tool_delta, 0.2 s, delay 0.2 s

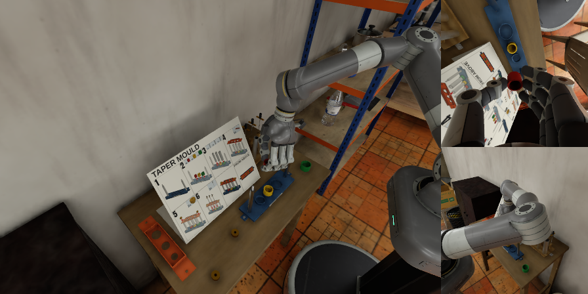R 163 602 553, -14 98 -13, 36 -7 -93, 27, tips 0 -26 176, 30 22 177, 0 25 178, -30 21 177. Base. Camera 822, -1 69 72, 100 1 0

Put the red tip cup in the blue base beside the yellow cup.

R506516595497501487485t500502499i500500500m500496499r500500500
